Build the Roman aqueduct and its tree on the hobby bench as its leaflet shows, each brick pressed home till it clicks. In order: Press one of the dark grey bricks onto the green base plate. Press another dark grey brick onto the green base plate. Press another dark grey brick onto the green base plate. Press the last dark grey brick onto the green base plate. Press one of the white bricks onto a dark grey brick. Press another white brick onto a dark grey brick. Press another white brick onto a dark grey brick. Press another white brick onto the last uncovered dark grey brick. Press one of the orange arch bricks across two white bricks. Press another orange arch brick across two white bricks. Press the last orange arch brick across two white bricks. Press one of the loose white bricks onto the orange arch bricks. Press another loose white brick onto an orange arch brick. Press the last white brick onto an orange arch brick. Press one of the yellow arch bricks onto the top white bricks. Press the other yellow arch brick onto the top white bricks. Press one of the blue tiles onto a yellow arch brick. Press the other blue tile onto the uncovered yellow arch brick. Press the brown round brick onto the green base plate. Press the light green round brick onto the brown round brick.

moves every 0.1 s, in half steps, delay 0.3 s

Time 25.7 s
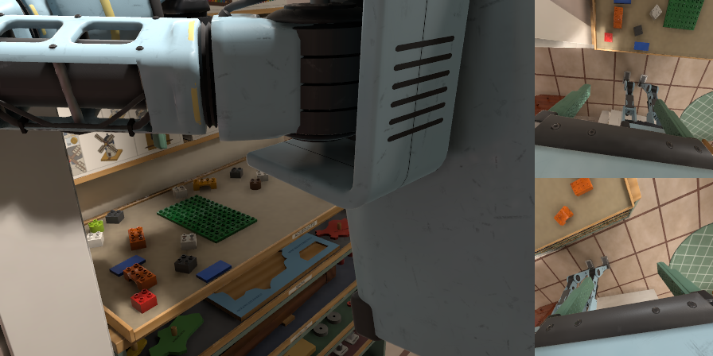C524 R599561516500600501577500564110e668505480 L475552401500600500577500564110e429517342

hold
B501499502
B502495508
B503489516
B505484523
B508480530
B510476537
B511472543
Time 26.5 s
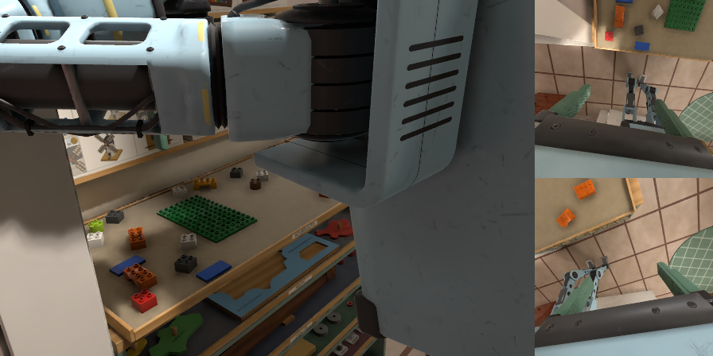C524 R596561519500600501575500566110e667505485 L476552400500600500574500567110e431517341

B512470547
B513468550
B514466553
B514465554
B514465554
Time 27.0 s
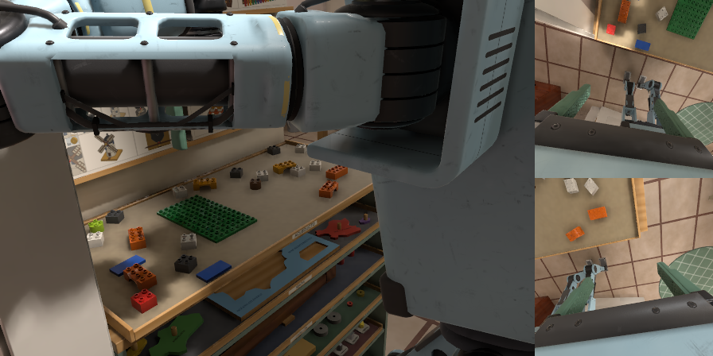C524 R581561537500600501563500577110e657505512 L481552400500600500563500578110e445517335

B514465553
B513467551
B513469549
B511472544
B510475539
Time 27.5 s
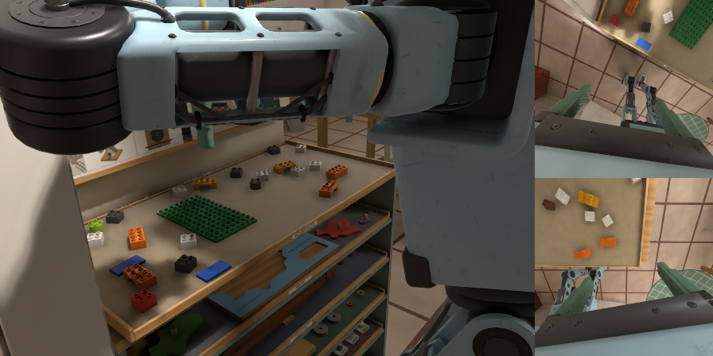C524 R557561556500600500546500589110e636505547 L487552402500600500545500589110e465517330

B508478533
B506483526
B504488518
B503493511
hold
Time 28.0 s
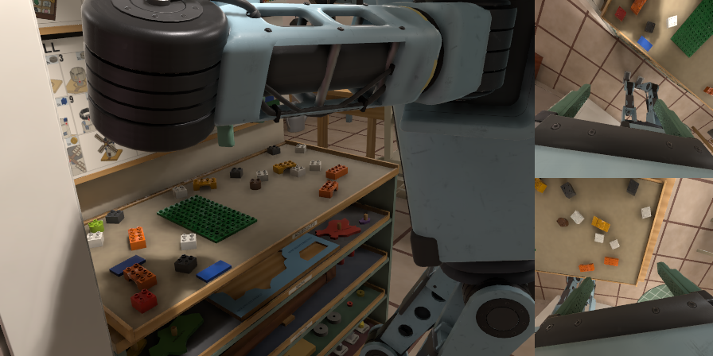C524 R536561567500600500532500595110e615505571 L491552403500600500531500595110e482517329

hold
hold
hold
hold
hold
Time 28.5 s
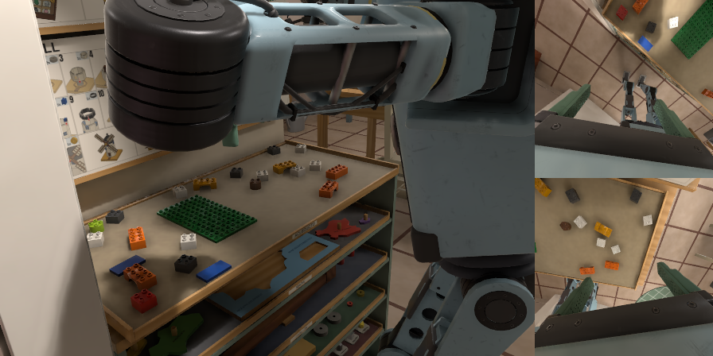C524 R533561568500600500529500596110e610505576 L492552403500600500529500596110e485517330

hold
hold
R504516495499500506460e512506497
R508534488498500510460e528494493
R509542484498500514460e530480487
R512556479498502519460
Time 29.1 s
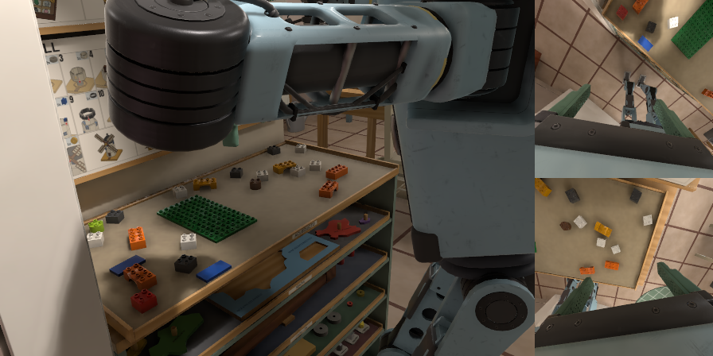C524 R533561568499600500529500596110e610505576 L492552403500600500529500596110e485517330

R513568473495502524467
R512580468494502528500
R509586462495502531500
R504586453495502531500
R496584447493502530500
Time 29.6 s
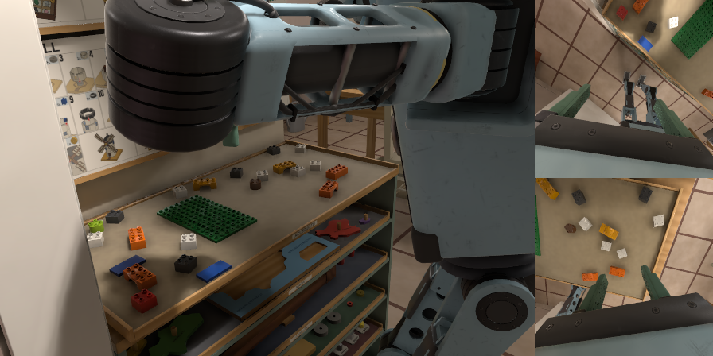C524 R535575563484599498529507595052e618499572 L492552403500600500529500596110e485517330

R483578437494500523500
R472568432495500515500
R457554430500500504500
R445540428503500493500
R434524432504500482500
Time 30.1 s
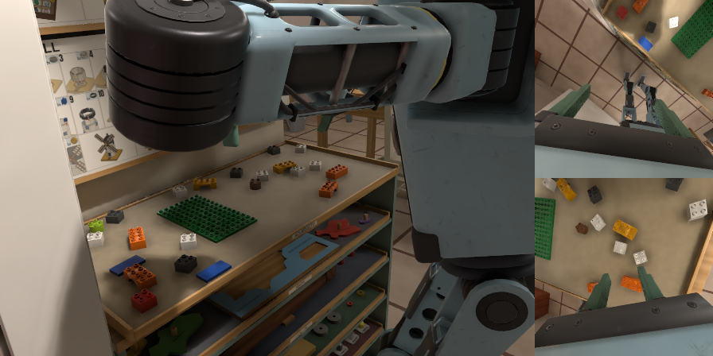C524 R535598550458591492527520594047e618505574 L492552403500600500529500596110e485517330

R431508435505498474500
R428494436505498469500e377628476
R427486442506498468500e357598465
R426478446508498468500
R429474448506498468500
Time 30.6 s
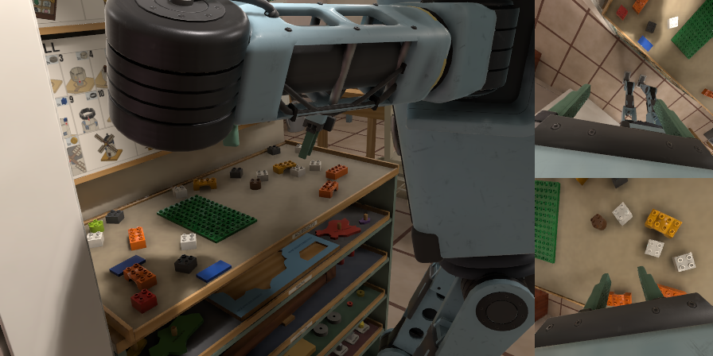C524 R519608531467594494528516594047e600542576 L492552403500600500529500596110e485517330

R439470456505498474500
R457478469505498480500e413498464
R476488485e451490482
R493494497501500498500
hold
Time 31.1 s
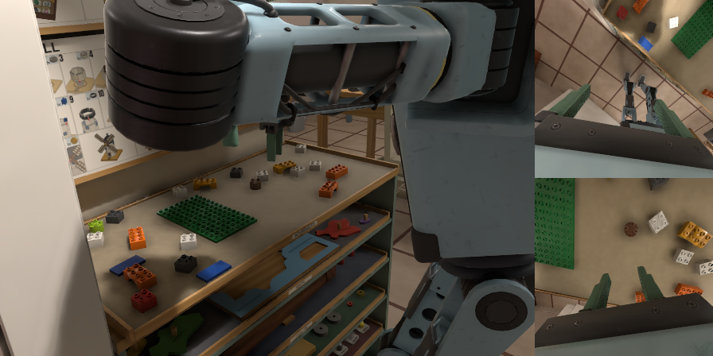C524 R500601516495600499530503595047e563559564 L492552403500600500529500596110e485516330

R500500500500500500500
hold
L498502499500500500460
R490506517499498502500 L492516507500500500460
R477516540500498504500 L481536518500500500460
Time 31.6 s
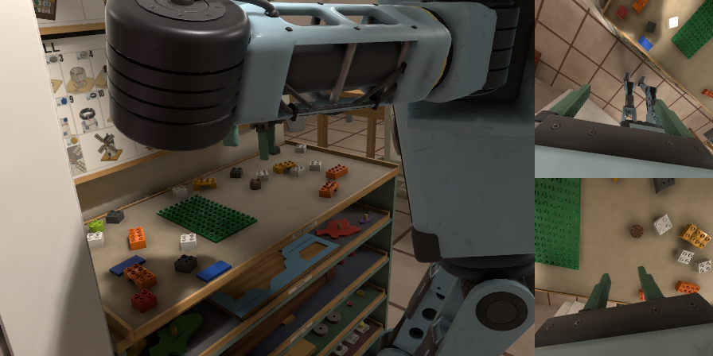C524 R497600514500600500529500596047e556558562 L492552404500600500529500596110e485517330

R462526564501496507500 L467558529501502503460
R452532581504490511500 L457574535504504506500
R446534588504488515500 L454582538505506509500
R446534589504490515500 L453584540503506508500
R450534585505490513500 L453584540503504508500
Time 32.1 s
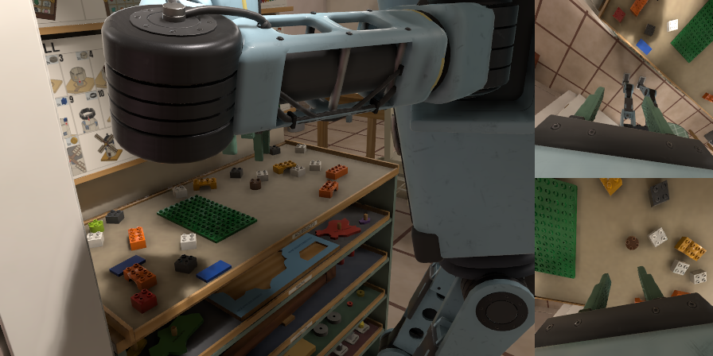C524 R492603522497600500527500596047e558557563 L488559407499600500529501596059e484521332

R452532579503490512500 L453584540505504509500e492536527
R462524564502494510500 L453584540505506509500e492534527
R473516545 L453584540505506509500e494538532
R485510524 L453584540504504511500e495540535
R494502508 L451582539504504511500e496538538
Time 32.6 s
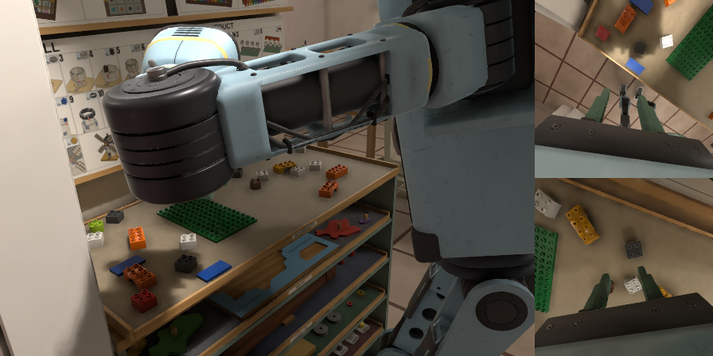C524 R478613546485599503517500598047e560556565 L475583417493600503534500594048e481532339

L454580538503504508500e496538538
L459574536502504505500e497534536
L467558529503502503500
L476540520
L487522509
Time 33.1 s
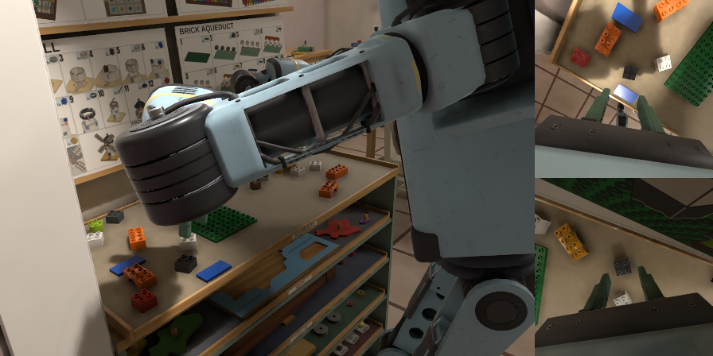C524 R474615552483599503517500599047e559556564 L462606428485599505538501593048e479543349

L496508505
hold
hold
R494526499
R487550499499502502500
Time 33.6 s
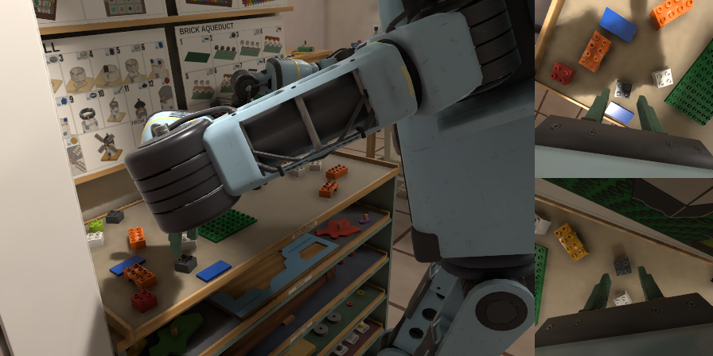C524 R474615552483599503517499599047e559556564 L456615432484599507539500592048e479548355

R490552498
R494538499 L500500500
R497522501
hold
hold
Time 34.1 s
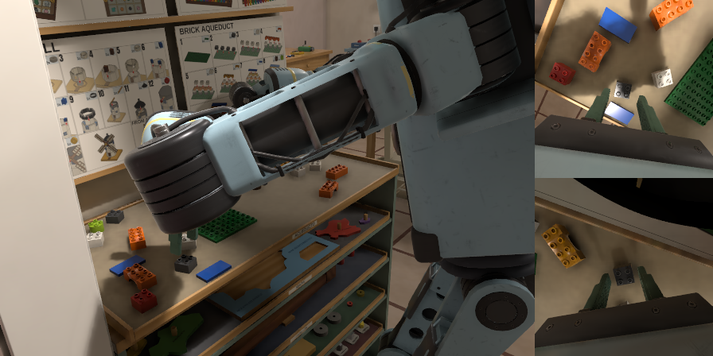C524 R472624552483598503518500598047e558559562 L456615432484598507539500592048e479548354

R500500500500500500460
R500500500500500500460
R500500500500500500460
R498500499500500500469
R498496499
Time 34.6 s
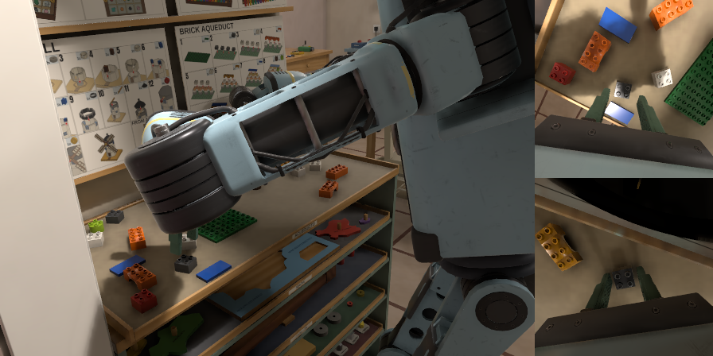C524 R472626552482598503518500598036e557560561 L456615432484598507539500592048e479548354

R500474496
R499452488500502500500
R490448460500510500500
R478458428501516498500
R468474411501522498500
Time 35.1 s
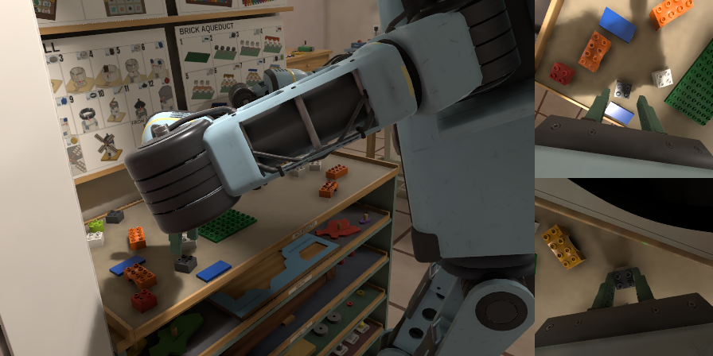C524 R472622551482598503518500598031e557559561 L456615433484598507539500592048e479548354

R466488407500526500500
R464496406500528500500e444520444
R463500408500528500500e443520437
R464502406500528500500e443516432
R464502406500528500500
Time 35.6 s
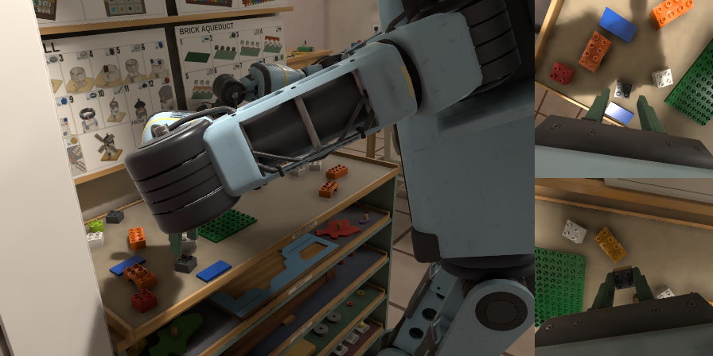C524 R465614530484598507536500593031e547559555 L456616432484598507539500592048e479548354

R462504405500526500500
R463506408501526503500
R467508414501522503500
R473512424500514500500
R481520450500508500500
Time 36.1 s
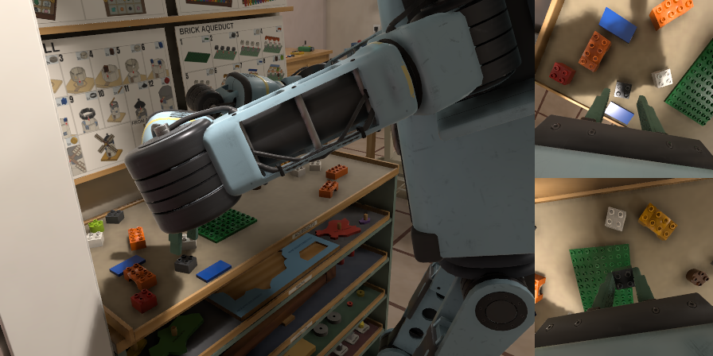C524 R454614504486598511560500580031e532562536 L456615432484598507539500592048e479548355

R489524475
R497518492
hold
hold
hold
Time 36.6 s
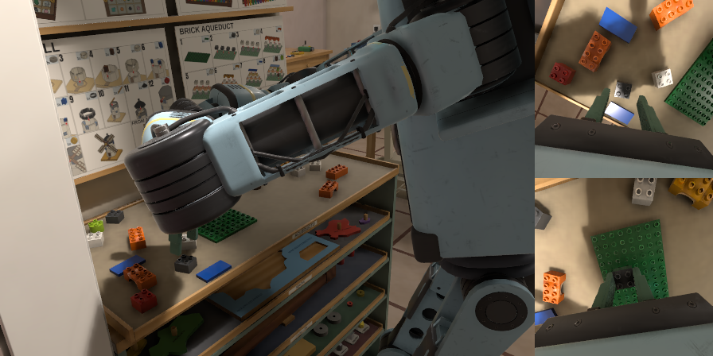C524 R449619489487598512568500574031e524562520 L456615432484598507539500592048e479548355

R503510503498500508500
R506518505497500516500e529530524
R505520503499500513500
R502512501
R495506502
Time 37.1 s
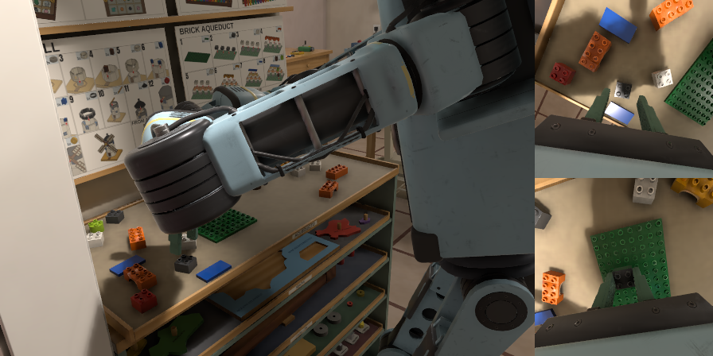C524 R449621490483598512567503574031e525564521 L456615432484598507539500592048e479547354

R491504505
R492504503
R492504498
R494504495500500491500
R496508494500500485500
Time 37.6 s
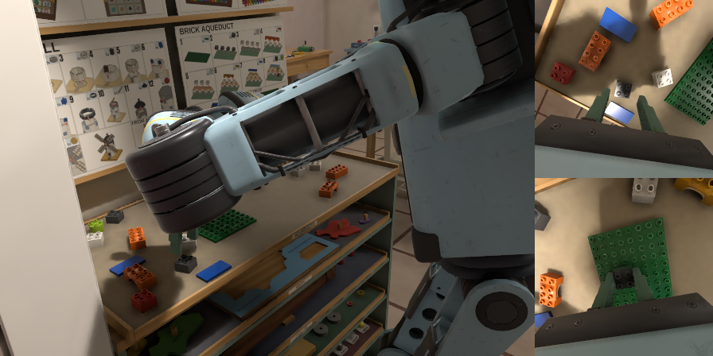C524 R449623490479597511567506574031e528566522 L456615432484598507539500592048e479547354

R497518497501500489500
R498524499
R500522500
R500520500
hold
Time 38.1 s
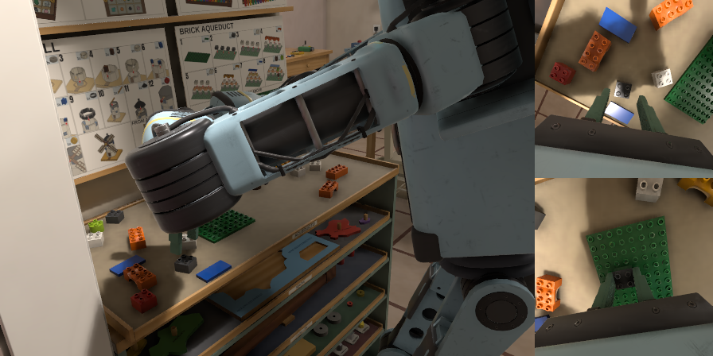C524 R448624490486598512568501574031e524564518 L456615432484598507539500592048e479547355

hold
R500510500 L494524499500496500500
R501502498 L491548500500494500500
R501500498500500500500 L493550501
L494536504499498502500
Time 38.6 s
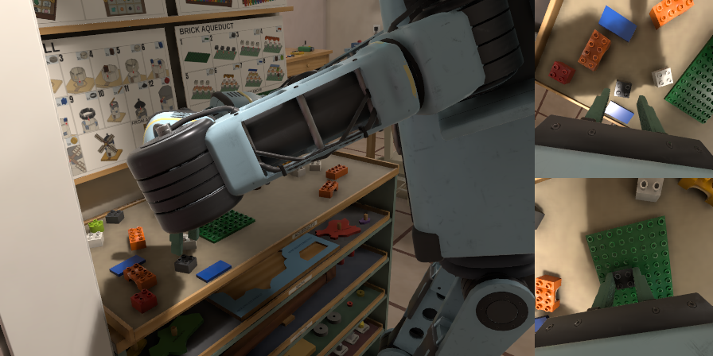C524 R448624490486598512568501574031e524564517 L456616432484598507538500592048e479548355

L497520501
L500506500500500500500
hold
R500500500500500500516 L500500500500500500460
L500500500500500500460
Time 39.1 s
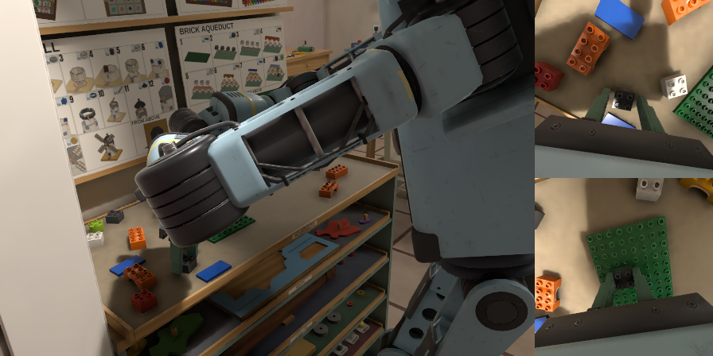C524 R448624490486598512568501574031e524564518 L455626433483598505536501593048e480553357

L500500500500500500460
hold
R502496501 L500498500
R501474503 L505474504
R505452509 L511450514500504500500e490474502
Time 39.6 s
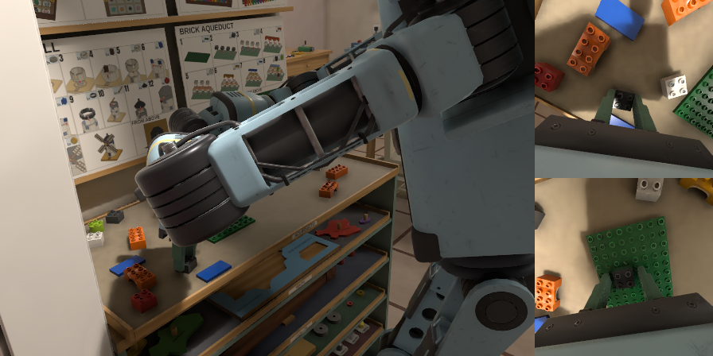C524 R448624490486598512568501574047e524564518 L455626433484598506536501593031e480553357

R520448538502502501500 L526448543500516500500e485474528
R536460570504502502500 L540462576499528497500
R546480587505504503500e546510581 L547482594499532497500
R548492592508506506500e553512575 L544498600500532500500
R550500593508508506500e559510573 L543512593500530500500
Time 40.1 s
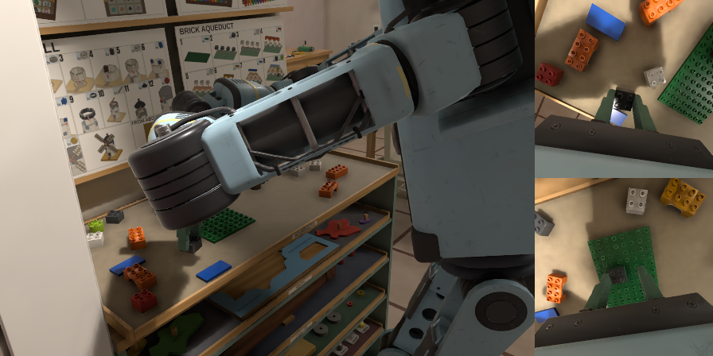C524 R451614495485598513568500573047e525562524 L459617439484598507543500590031e478549359

R550500593508508506500e560502570 L539516584502526501500
R550506593511508505500e561500563 L527526556502516501500
R547504594510508507500e563496560 L512528527
R548504592508508506500e566494557 L503518508
R548502592510506507500 L501506503
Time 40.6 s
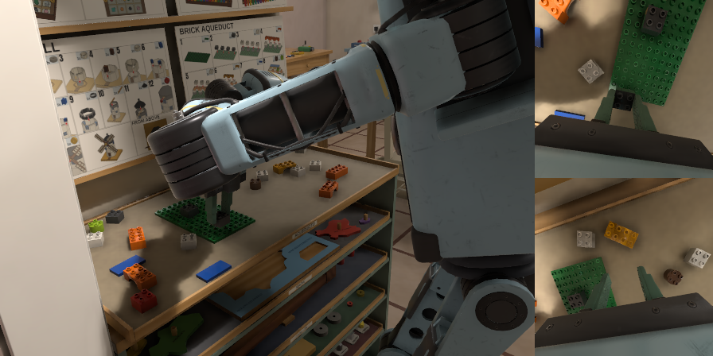C524 R464613521481596521573499569047e540564545 L470618464487599511566500575031e477551381

R550504593510506507500
R550506593510508507500
R550504593509508509500
R549504591507508508500
R548502592507506508500
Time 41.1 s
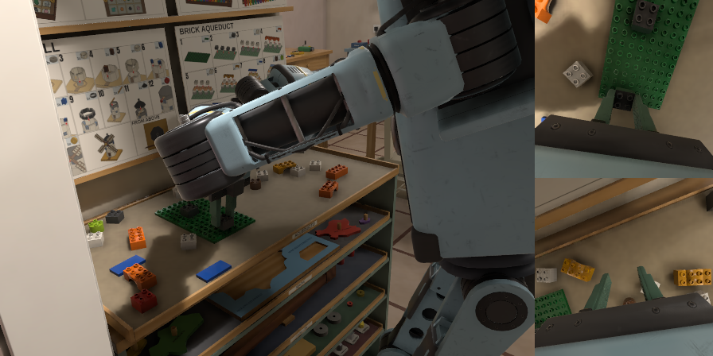C524 R478613547476592532577498564047e559561561 L471621466487599511567500574031e478553385

R549502595509506509500
R550502593510506507500
R549502591508506506500
R546502587506506507500
R541504578505504504500
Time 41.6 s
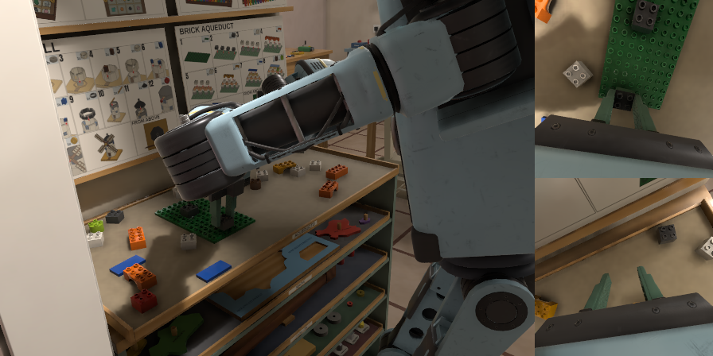C524 R491614573471587541581500558047e578554571 L471621466487599511567500574031e478553385

R532502559
R522502539
R511500518
hold
R500500500
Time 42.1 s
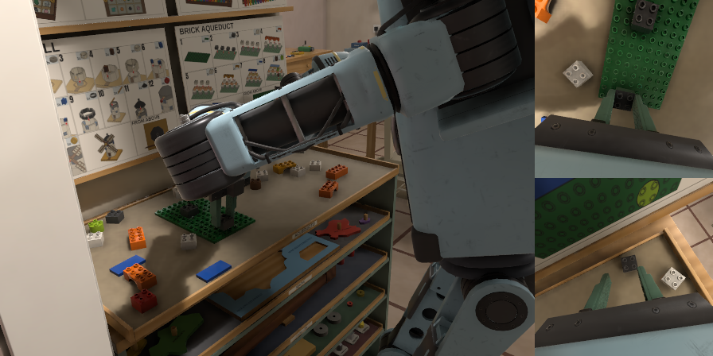C524 R502615593470584545583500555047e591546575 L471621466487599511567500574031e478553385

hold
hold
L497504501500500491500
L497510503499500484500
L497512503499500488500
L497512501
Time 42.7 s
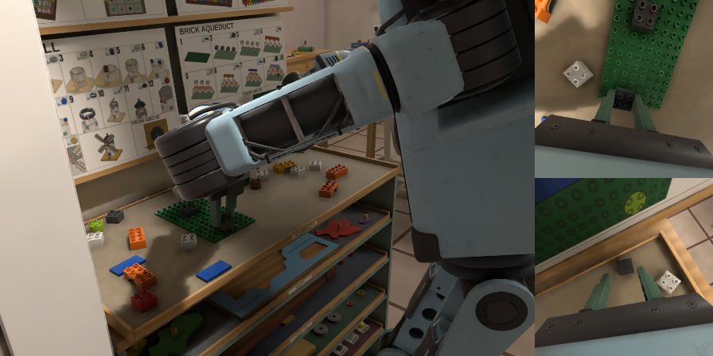C524 R503615595470584545583500555047e593545576 L471621466488599511567500574031e478553385

L502508496
L508504493
L509504495
L508504502499500502500
L508504506498500508500
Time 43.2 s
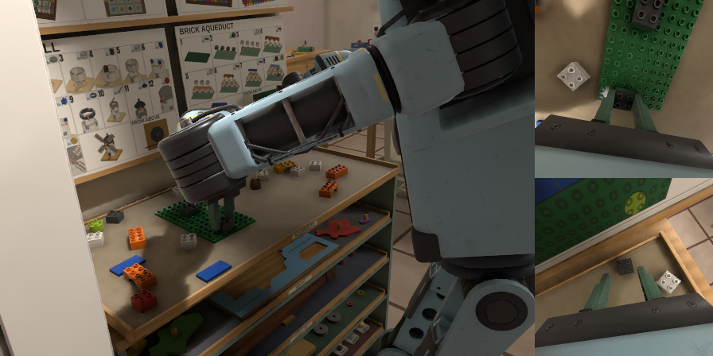C524 R503615595470584545583500555047e592545576 L471623467495599511567495574031e479554386

L506506505500500515500
L504516502
L502526501
L502526501500500500500
hold
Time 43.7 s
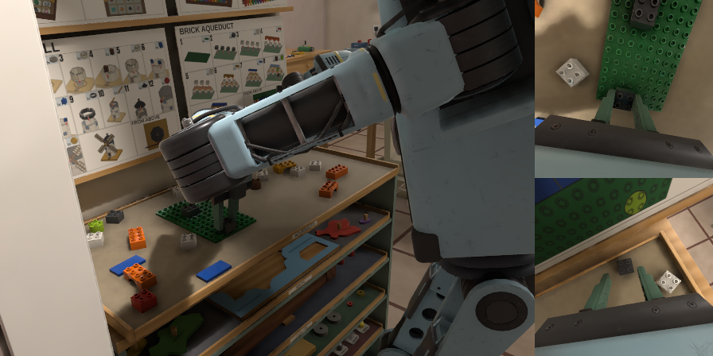C524 R503615595470584545583500555047e592545576 L472624467487599510567501574031e479554386

hold
hold
R490522517 L502512501
R483542532 L500502500500500500500
R483544527500498500500 L500500500
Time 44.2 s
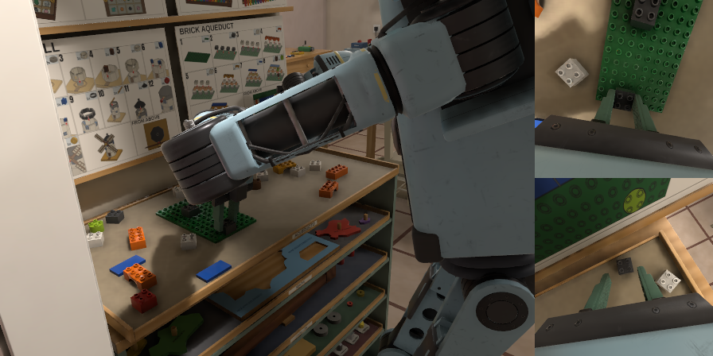C524 R503615594470584545583500555047e592545576 L472625467486598511567501574031e480555386

R487530518
R494516508
R499506502
hold
R502500501500500500460 L500500500500500500516
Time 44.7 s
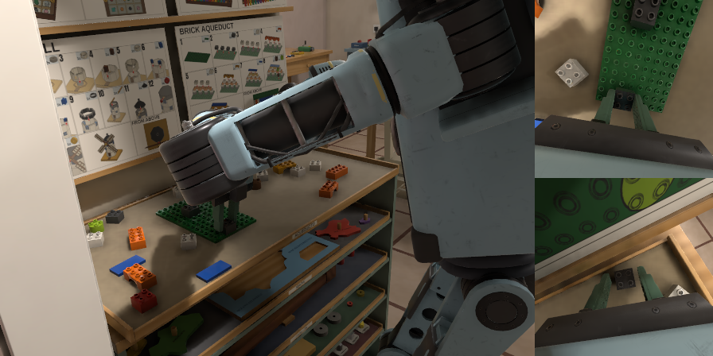C524 R499624600470584545583500556047e589550574 L472625467486598511567501574031e479555386

R500500500500500500460
R500502500500500500462
R500502500
R501498498 L501498498
R502478490 L501474498e491482496
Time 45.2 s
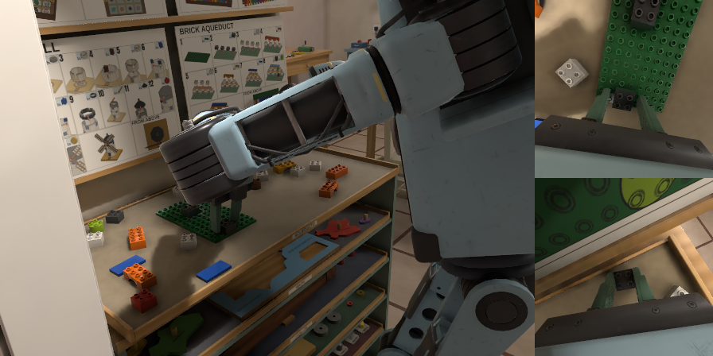C524 R499624600469584545583500556031e588550574 L472624467486598511567501574047e479555386

R499454478 L503446493e486468491
R482450452 L519430469494500493500e485464475
R465458429500498500500 L533430443490500484500e484466462
R452476414500494500500 L538440432486500483500
R443490412500494500500 L539450430485502484500
R441498413500494500500 L532464444490502489500
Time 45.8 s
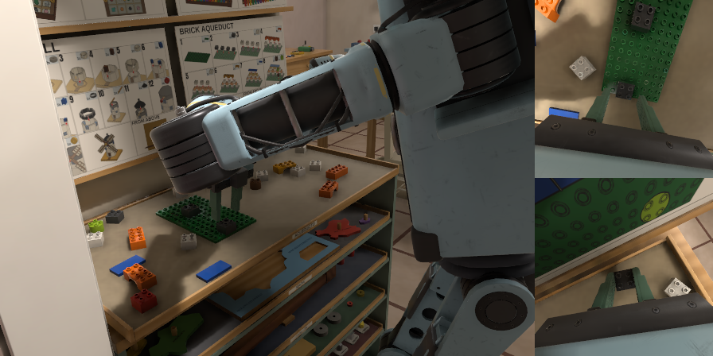C524 R498616595469584545583500556031e589548575 L474614464488599509567501574047e477549383

R442500412498492499500 L522478462496500494500
R441502413500492500500 L511490481
R439504413500494500500
R441504413500494500500 L498500499498500499500
R441502413500492500500
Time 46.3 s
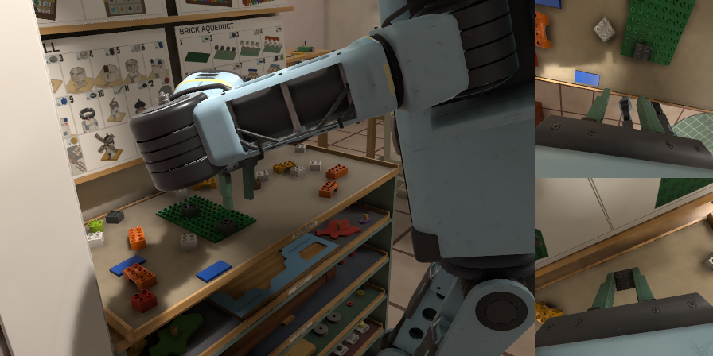C524 R483613571467584543579500561031e575556570 L483602448499600501567500574047e475544372

R441502413500492500500
R441502413499494502500
R441502413499494502500
R442502412500492500500e432500447
R441502413500492500500e429484450
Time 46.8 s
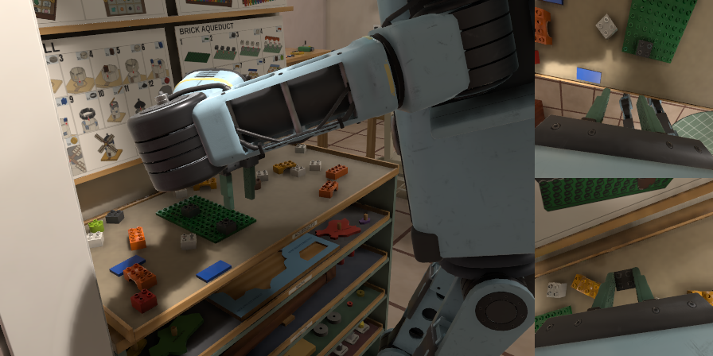C524 R467613546464584541575500566031e556563558 L483601448500600500567500574047e475544371

R441502413500492500500e428476445
R443504414499494502500e431472440
R443504414499494502500e436476433
R447510418e440478429
R454514428500496500500e452484427
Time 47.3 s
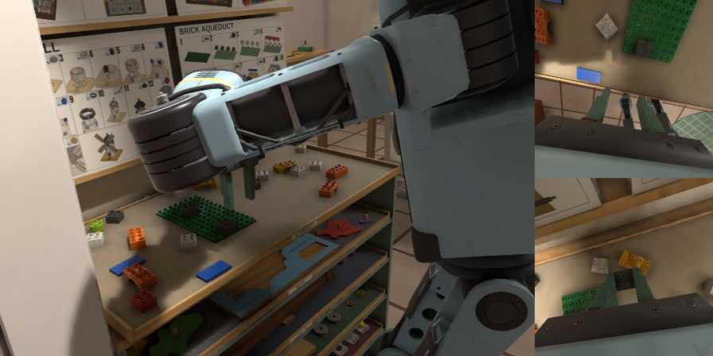C524 R450614522461584538570500571031e536562543 L483601447500600500567500574047e475544371

R468518455e472496445
R484524477e486500467
R497520492e494502489 L502502501
hold
hold
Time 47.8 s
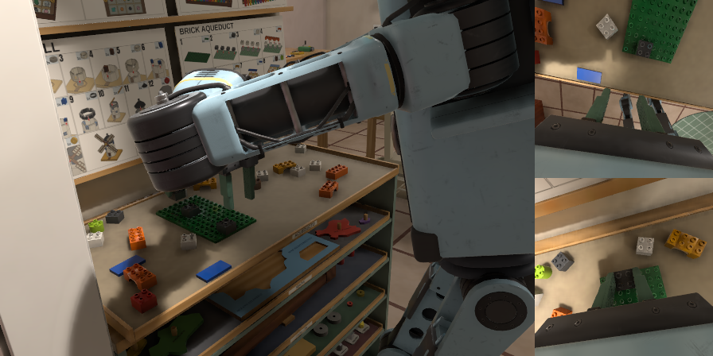C524 R437617502459583537568500573031e522557524 L483601447500600500567500574047e475543371

R500500500
R498502499501500498500
R492502498500500491500
R487502499501500483500
R492502498501500487500
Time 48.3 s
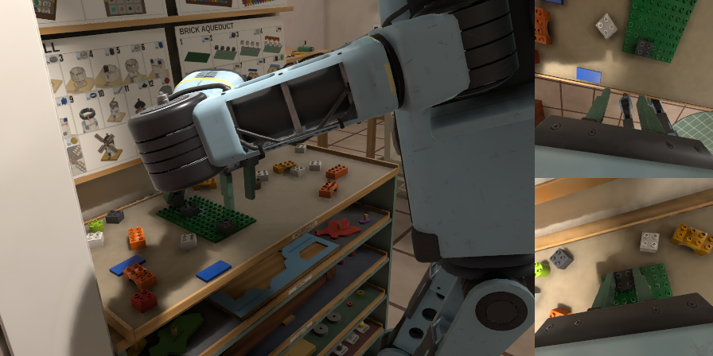C524 R437619501459584537568501574031e522557523 L483601448500600500567500574047e475544371

R498506499
R500510500
R501510498
R504506495
R507504494
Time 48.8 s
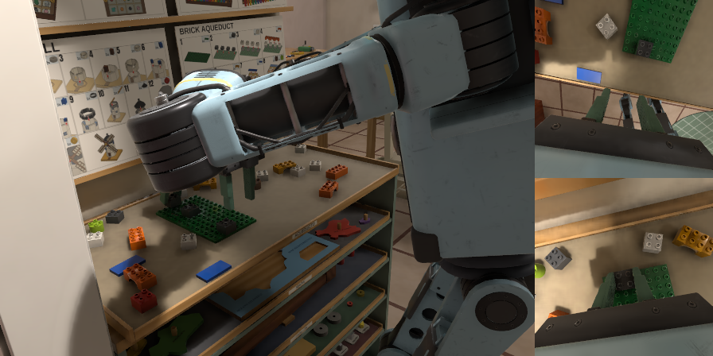C524 R435620501467586537568494574031e519555517 L483601447500600500567500574047e475544371

R509504500
R509504504
R508506506498500508500
R506508505500500515500 L500500500
R505516504499500511500
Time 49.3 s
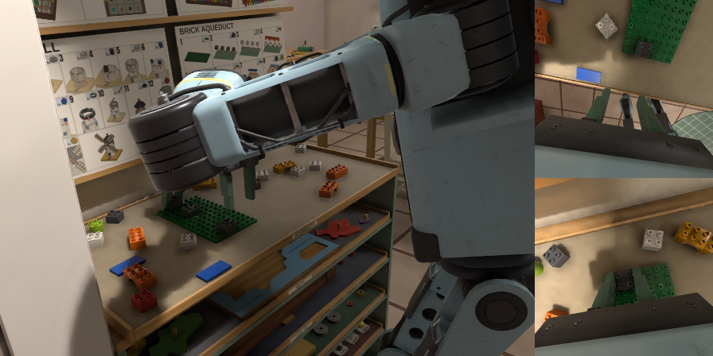C524 R436621500466586538567495574031e520556517 L483601447500600500567500574047e475544371

R505524504
R503526503
hold
hold
hold
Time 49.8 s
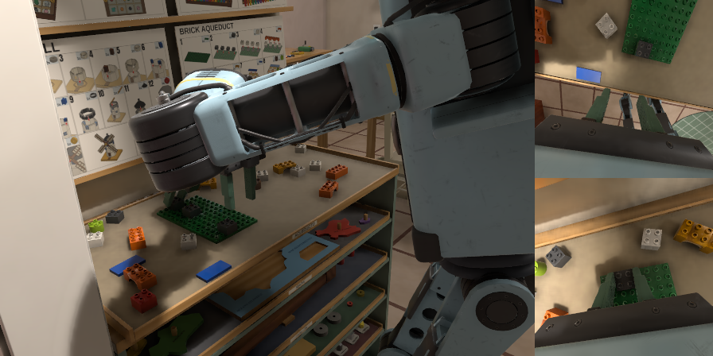C524 R437622501458583537567501574031e522558521 L483601447500600500567500574047e475544371

R502510501
R500502500500500500517
R500500500e497492503
hold
hold
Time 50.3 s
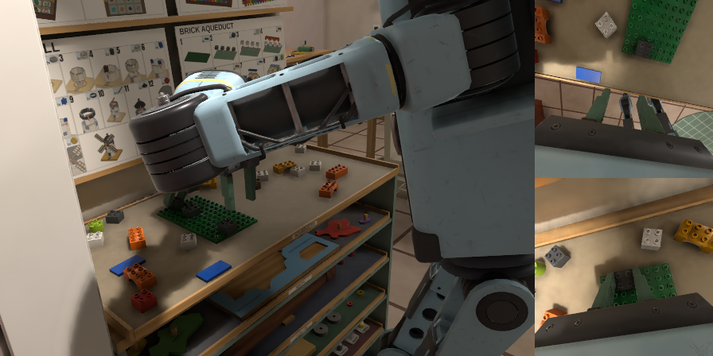C524 R437623501458583537567500574031e522558521 L483602447500600500567500574047e475544371

R501496498 L496502498
R501476498 L475504497499496502500
R500458500498500499500 L450504494499490506500
R502458501492500490500 L435502492500482515500
R505468498484500482500 L432504491500476520500
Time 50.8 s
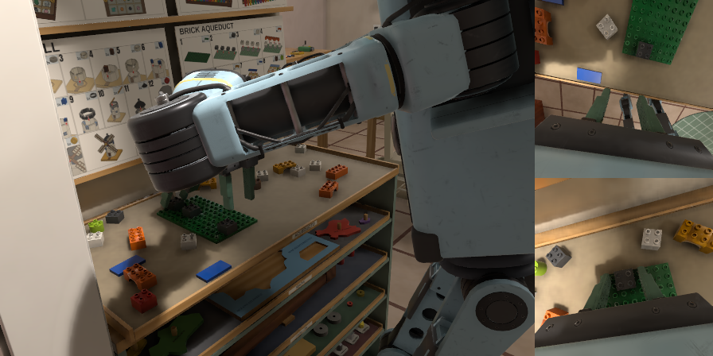C524 R437621500458583537567500574048e521557522 L482602447500600500567500574047e475544371

R506472496480500477500 L433504491499472522500
R507476494477500474500 L433502493501472522500e497488503
R507478494476502471500 L433502493503472523500
R507478494475502473500 L433502491503472523500
R507476494475500473500 L433504491503474523500
